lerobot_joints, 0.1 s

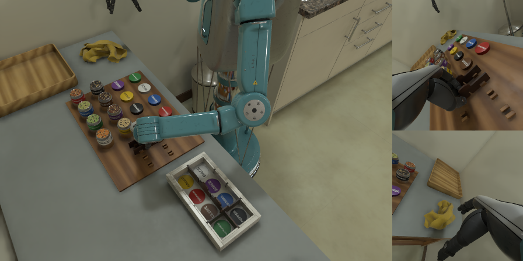R joints 16 21 -12 130 14 -100 23, 429 -228 210, 0 0 -100, 100 0 0, 96, tips 15 -12 123, 21 106 124, 4 106 125. L joints 0 39 1 91 73 -72 -67, 373 352 40, 0 0 -100, -49 87 0, 13, tips 15 -33 124, 21 -61 125, 4 -61 125. Torso joints 402. Base. Camera 266 938 841, -7 -61 -79, -99 12 0
{"right_j1.pos": 15.7, "right_j2.pos": 21.1, "right_j3.pos": -11.7, "right_j4.pos": 130.0, "right_j5.pos": 13.8, "right_j6.pos": -100.3, "right_j7.pos": 22.5, "right_grip.pos": 100, "right_thumb_x.pos": 15.0, "right_thumb_y.pos": -12.0, "right_thumb_z.pos": 123.1, "right_index_x.pos": 21.2, "right_index_y.pos": 105.6, "right_index_z.pos": 124.3, "right_middle_x.pos": 4.0, "right_middle_y.pos": 106.3, "right_middle_z.pos": 125.3, "left_j1.pos": 0.3, "left_j2.pos": 38.9, "left_j3.pos": 1.3, "left_j4.pos": 90.9, "left_j5.pos": 72.7, "left_j6.pos": -71.5, "left_j7.pos": -67.5, "left_grip.pos": 14, "left_thumb_x.pos": 15.1, "left_thumb_y.pos": -32.9, "left_thumb_z.pos": 124.1, "left_index_x.pos": 20.8, "left_index_y.pos": -60.8, "left_index_z.pos": 125.3, "left_middle_x.pos": 3.6, "left_middle_y.pos": -61.2, "left_middle_z.pos": 125.4, "t1.pos": 401.6, "forward.pos": 0.0, "left.pos": 0.0, "turn_left.pos": 0.0}

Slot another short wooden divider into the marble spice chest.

{"right_j1.pos": 15.7, "right_j2.pos": 21.1, "right_j3.pos": -11.7, "right_j4.pos": 130.0, "right_j5.pos": 13.8, "right_j6.pos": -100.2, "right_j7.pos": 22.5, "right_grip.pos": 100, "right_thumb_x.pos": 15.0, "right_thumb_y.pos": -12.0, "right_thumb_z.pos": 123.1, "right_index_x.pos": 21.2, "right_index_y.pos": 105.6, "right_index_z.pos": 124.3, "right_middle_x.pos": 4.0, "right_middle_y.pos": 106.3, "right_middle_z.pos": 125.3, "left_j1.pos": 0.2, "left_j2.pos": 38.9, "left_j3.pos": 1.3, "left_j4.pos": 90.9, "left_j5.pos": 72.7, "left_j6.pos": -71.6, "left_j7.pos": -67.5, "left_grip.pos": 5, "left_thumb_x.pos": 15.1, "left_thumb_y.pos": -37.1, "left_thumb_z.pos": 124.1, "left_index_x.pos": 20.8, "left_index_y.pos": -55.8, "left_index_z.pos": 125.3, "left_middle_x.pos": 4.2, "left_middle_y.pos": -56.0, "left_middle_z.pos": 125.4, "t1.pos": 401.6, "forward.pos": -0.2, "left.pos": 0.1, "turn_left.pos": 0.0}
